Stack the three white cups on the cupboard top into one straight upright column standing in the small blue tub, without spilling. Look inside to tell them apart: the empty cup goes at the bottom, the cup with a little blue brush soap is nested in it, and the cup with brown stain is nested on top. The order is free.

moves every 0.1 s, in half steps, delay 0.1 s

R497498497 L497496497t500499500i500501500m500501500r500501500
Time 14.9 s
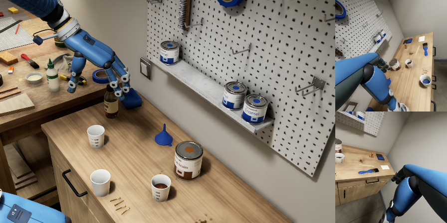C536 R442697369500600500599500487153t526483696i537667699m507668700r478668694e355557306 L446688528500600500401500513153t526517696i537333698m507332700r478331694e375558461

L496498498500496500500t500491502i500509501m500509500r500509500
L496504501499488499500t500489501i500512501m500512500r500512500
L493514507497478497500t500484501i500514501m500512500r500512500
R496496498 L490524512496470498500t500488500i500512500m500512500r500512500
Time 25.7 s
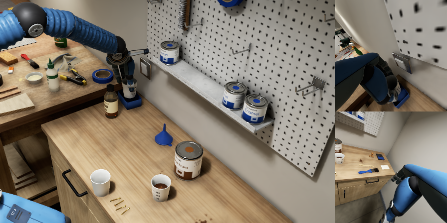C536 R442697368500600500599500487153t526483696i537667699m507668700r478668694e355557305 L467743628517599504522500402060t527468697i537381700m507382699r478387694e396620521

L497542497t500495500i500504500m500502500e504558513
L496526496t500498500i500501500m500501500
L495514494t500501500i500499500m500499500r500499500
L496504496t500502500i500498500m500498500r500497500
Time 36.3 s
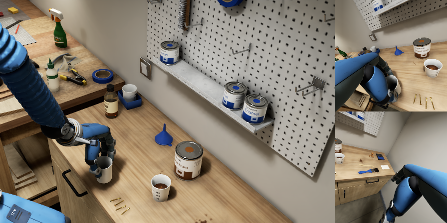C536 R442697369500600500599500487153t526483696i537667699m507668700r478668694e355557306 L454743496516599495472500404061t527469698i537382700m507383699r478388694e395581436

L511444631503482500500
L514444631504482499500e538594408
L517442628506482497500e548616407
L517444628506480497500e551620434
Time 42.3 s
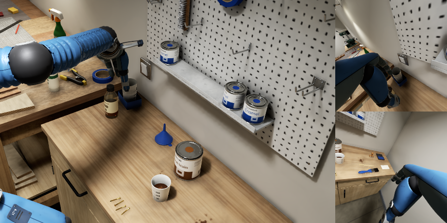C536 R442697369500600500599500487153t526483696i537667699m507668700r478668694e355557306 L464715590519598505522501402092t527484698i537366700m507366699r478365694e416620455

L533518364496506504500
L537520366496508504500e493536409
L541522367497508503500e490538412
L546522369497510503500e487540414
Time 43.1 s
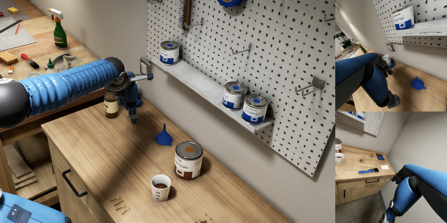C536 R442697368500600500599500487153t526483696i537667699m507668700r478668694e355557306 L478722545517598503514501401092t527484698i537366700m507366699r478365694e411627420

L552524374497510500500e481496458
L554524375497510500500e483492467
L555522374497512500500e486484475
L554524375497512500500e489486483
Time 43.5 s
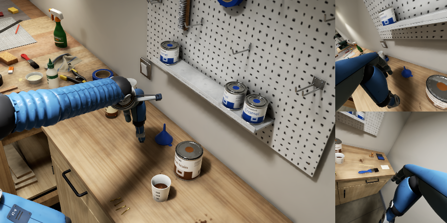C536 R442697368500600500599500487153t526483696i537667699m507668700r478668694e355557306 L487727524518598502508501400092t527484698i537366700m507366699r478365694e406627410

L557526375497512500500e492478494
L555526376497510500500e496480501
L554528378497510500500e501488507
L551530383497508500500e504496510
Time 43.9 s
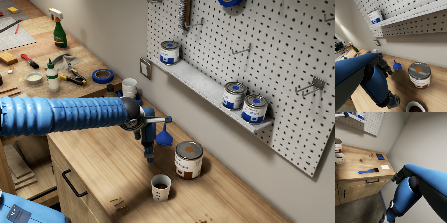C536 R442697368500600500599500487153t526483696i537667699m507668700r478668694e355557306 L497732503517599501502501400092t527484698i537366700m507366699r478365694e403623405

L546534393497508500500e506504513
L535532417497508500500e511512515
L522528444496508498500
L508518473
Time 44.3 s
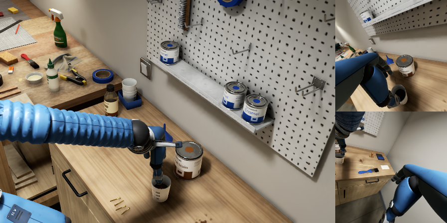C536 R442697368500600500599500487153t526483696i537667699m507668700r478668694e355557306 L505738484517599501498501400092t527484698i537366700m507366699r478365694e403622405

hold
hold
hold
L497496497
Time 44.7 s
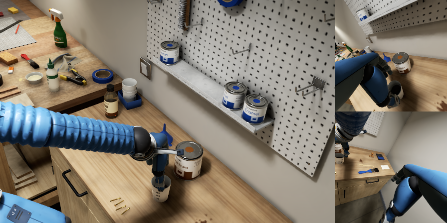C536 R442697369500600500599500487153t526483696i537667699m507668700r478668694e355557306 L507741481517599499496500400092t527484698i537366700m507366699r478365694e403623405

hold
hold
hold
L497494497
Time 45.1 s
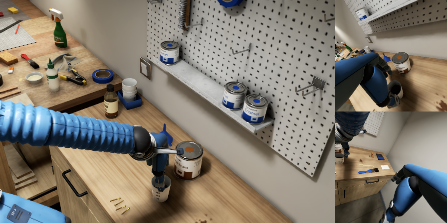C536 R442697368500600500599500487153t526483696i537667699m507668700r478668694e355557306 L507741481517598499496499400092t527484698i537366700m507366699r478365694e403623405

hold
hold
R495500483 L500510494e513522515
R493502463 L502526493e519524523
R489508432 L502548493e523530531
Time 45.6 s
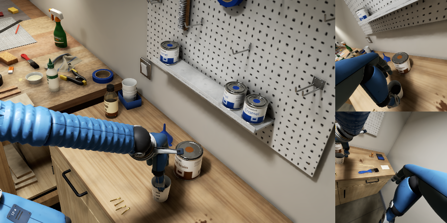C536 R442697368500600500599500487153t526483696i537667699m507668700r478668694e355557306 L507741481517598499496499400092t527484698i537366700m507366699r478365694e403623405

R487510412 L499556496503500500500t500494500i500504500m500504500r500504500e523536531
R487510414 L499550496m500505500r500505500e520536528
R487506433 L497534497t500494500i500504500r500505500e516528523
R490502463 L497516500t500497500i500505500m500505500r500505500
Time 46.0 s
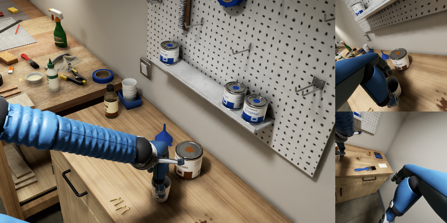C536 R441699356500600500599500488153t526483696i537667699m507668700r478668694e352557297 L507750480516599500496500400085t527480698i537369700m507369699r478368694e406626409

Lt500499500i500501500m500500501
R494500497 Lt500495500i500503500m500501500
Lt499500500i500501500
Lt500497500i500503500m500502500
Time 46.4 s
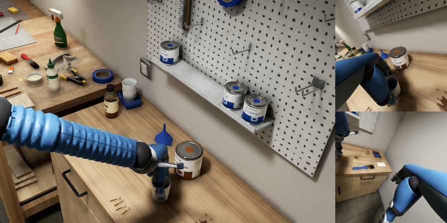C536 R440699351500600500599500487153t526483696i537667699m507668700r478668694e351557293 L507753480517599500496501400079t527477698i537372700m507372700r478372694e407627410

Lt500501500i500501500
Lt500501500
R496496498
R494494497
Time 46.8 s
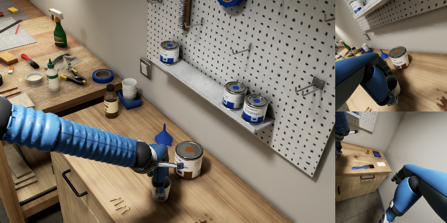C536 R440699351500600500599500487153t526483696i537667699m507668700r478668694e351557294 L508753480517599500496500400076t527476698i537374700m507374700r478372694e407627410

hold
hold
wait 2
L496498498t500493500i500508500m500508500r500508500
L494500500t500499500i500501500m500501500r500507500
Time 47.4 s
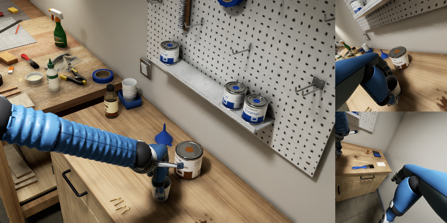C536 R439699351500600500599500487153t526483696i537667699m507668700r478668694e351556294 L508753480517599500496500400077t527476698i537374700m507374700r478372694e407627410

Lt500495499i500503499m500501499r500506500e508510515
Lt500496500m500505500r500505500
Lt500496500i500501500m500505500
Lt500497500i500499500m500505500
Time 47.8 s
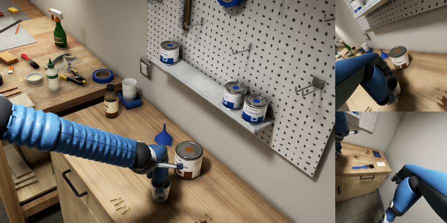C536 R439699351500600500599500487153t526483696i537667699m507668700r478668694e351556294 L507753480517599500496500400067t527471698i537378699m507378699r478380694e407626410

Lt499500500m500500499
L497494500t500496500i500502500m500501500
L497486500t500493499i500504500m500502500
L494472505t500492499i500504500e506492516
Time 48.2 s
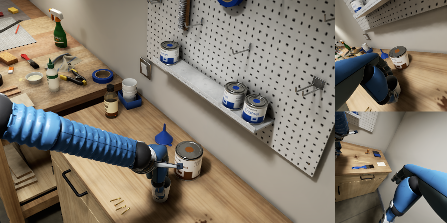C536 R439699351500600500599500487153t526483696i537667699m507668700r478668694e351556294 L507753480517599500496500400065t527470698i537378699m507380699r478383694e407626411

L488458522t500492499i500505500m500505499r500501500e507466531
L480448546r500502500e508452544
L470442576500498500500r500503500e510448556
L461444600499496499500t500492499i500505499
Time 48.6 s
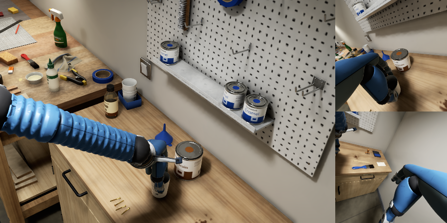C536 R440699351500600500599500487153t526483696i537667699m507668700r478668694e351556294 L506748484517599500496501400062t527468698i537380700m507381700r478384694e406620413

L454444618500494500500
L452448625499492501500
L450450627499492501500
L450450627500490500500
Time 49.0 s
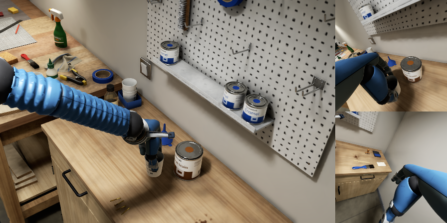C536 R439699351500600500599500487153t526483696i537667699m507668700r478668694e351556294 L499739502518598500498500400061t527468698i537380699m507381700r479386694e407609423

L452452625501490499500
L450452627503488500500
L452454625503488500500
L450454627501488501500
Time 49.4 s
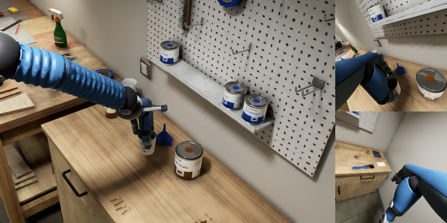C536 R439699351500600500599500487153t526483696i537667699m507668700r478668694e351556293 L492732524518598500504499400061t526468698i537380699m507381700r479386694e407602435

L450456627501488501500
L452454628501488499500
L452456628501488499500e502490591
L455456628501490499500e499492593
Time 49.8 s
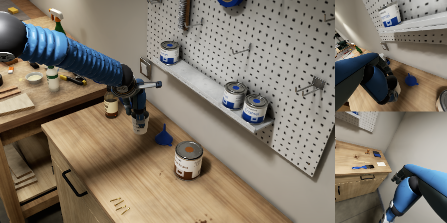C536 R439699351500600500599500487153t526483696i537667699m507668700r478668694e351556293 L484725546517599501511499401061t526468698i537380699m507381700r479386694e407597449

L455456628503490500500e497496595
L455458628503490500500e497502592
L456460630501490499500
L454462631501492499500
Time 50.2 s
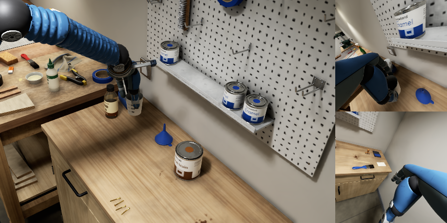C536 R439699351500600500599500487153t526483696i537667699m507668700r478668694e351556293 L477719569517599502516499401061t526468698i537380699m507381700r479386694e405593465

L457464631501492499500
L460466631
L464470633
L469478632503498497500
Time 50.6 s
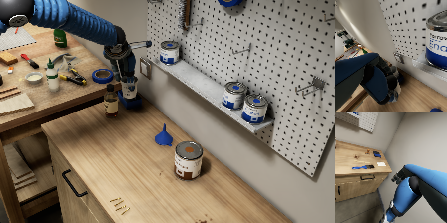C536 R439699351500600500599500487153t526483696i537667699m507668700r478668694e351556293 L470714592516599502521499402061t526468698i537380699m507381700r479386694e402592482

L479492625
L486506615
L495522605
L501532593
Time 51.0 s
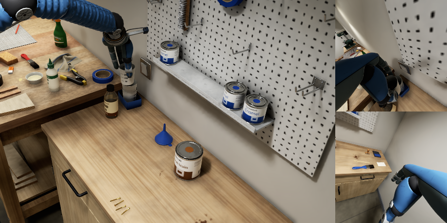C536 R439699351500600500599500487153t526483696i537667699m507668700r478668694e351556293 L466712614516599502522498402061t526468698i537380699m507381700r479386694e398597500

L503536568
L501532540
L499520514
hold
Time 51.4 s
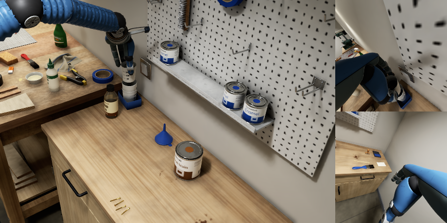C536 R440699351500600500599500487153t526483696i537667699m507668700r478668694e351556293 L466719628516599502522498402061t526468698i537380699m507381700r479386694e397608512

hold
hold
hold
R497498500 L499496499
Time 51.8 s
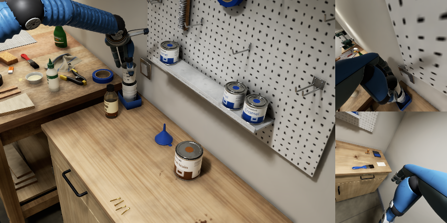C536 R439699351500600500599500487153t526483696i537667699m507668700r478668694e351556293 L467720628517598503522499402061t526468698i537380699m507381700r479386694e398609512

hold
L497500497
L497512494
L497530494
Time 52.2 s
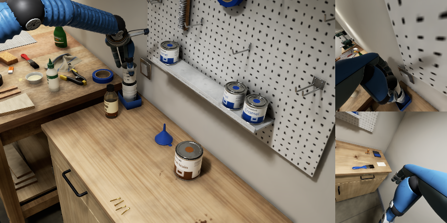C536 R439699351500600500599500487153t526483696i537667699m507668700r478668694e351556293 L467721628517598503522500402061t526468698i537380699m507381700r479386694e398609512

L499548496
L497556497
L497552497501500499500
L497538497t501496500i500502500m500502500
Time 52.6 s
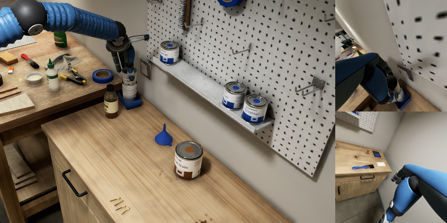C536 R439699351500600500599500487153t526483696i537667699m507668700r478668694e351556293 L467728628517599503522500402061t526468698i537380699m507381700r479386694e400614512

L497522497t501500500i500501500m500501500
L496510496t500501500i500498500m500498500r500498500
Lt500502500i500497500m500497500r500497500
Lt499503500i500496500m500495500r500495500
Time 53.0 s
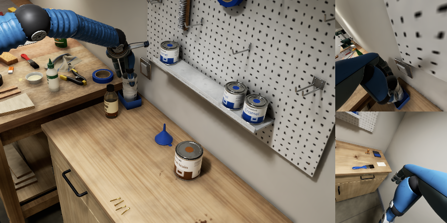C536 R439699351500600500599500487153t526483696i537667699m507668700r478668694e351556293 L467734628517598504522500402064t527470698i537380700m507381700r478386694e401618512

Lt499508500i500493500m500493500r500489500
Li500495500r500488500
Lt500505500i500498500
hold
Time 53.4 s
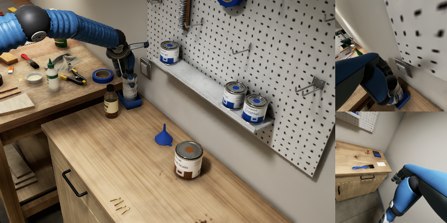C536 R439699351500600500599500487153t526483696i537667699m507668700r478668694e351556293 L467735628517598504522500402077t526476698i537373700m507374700r478375694e401619512

hold
L494494497
hold
hold
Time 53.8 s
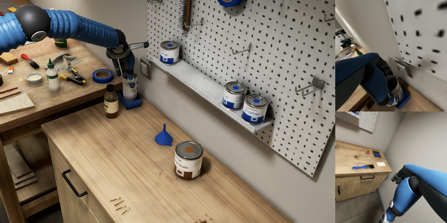C536 R439699351500600500599500487153t526483696i537667699m507668700r478668694e351556293 L467735628517598504522500402079t526478698i537373700m507373700r478372694e401618512

L497494497
hold
hold
L497482497t500507500i500493500m500493500r500493500
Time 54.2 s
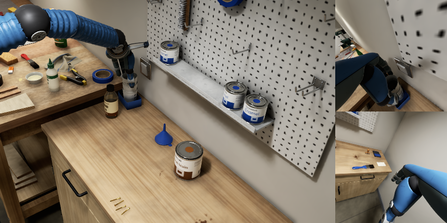C536 R439699351500600500599500487153t526483696i537667699m507668700r478668694e351556293 L467734628517598504522500402079t526478698i537373700m507373700r478372694e401618512

L497466497
L497438497
L495414494e487468504
L489394483e483446494
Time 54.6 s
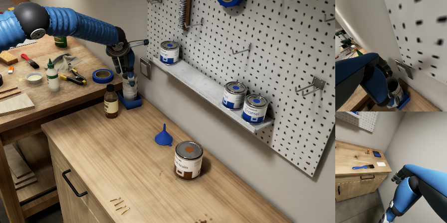C536 R440699351500600500599500487153t526483696i537667699m507668700r478668694e351556293 L467730628518598504522500402092t526484698i537367700m507366700r478365694e400615512

L479386468e483430478
L466396445e485418457
L454414423500500503500e489416437
L445438407
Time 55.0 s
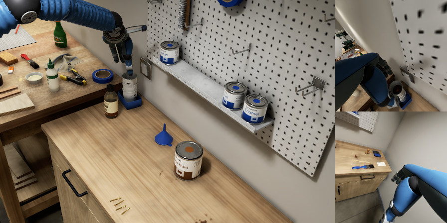C536 R439699351500600500599500487153t526483696i537667699m507668700r478668694e351557293 L465713624519598504522500402092t526484698i537366700m507366700r478365694e397600507

L438458397
L436474391
L433482391
L437484395
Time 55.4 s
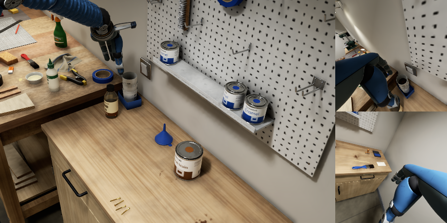C536 R439699351499600500599500487153t526483696i537667699m507668700r478668694e351557293 L455704608519598506521501402092t526484698i537366700m507366700r478365694e394584491

L443486405
L455490427
L467494449
L480498472
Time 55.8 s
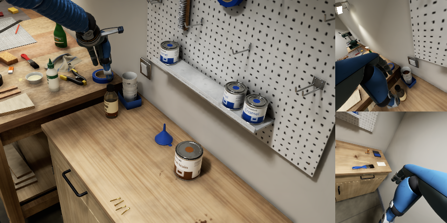C536 R439699351500600500599500487153t526483696i537667699m507668700r478668694e351557293 L446702592519598506521502402092t526484698i537366700m507366700r478365694e392576476

L491498487
hold
hold
hold
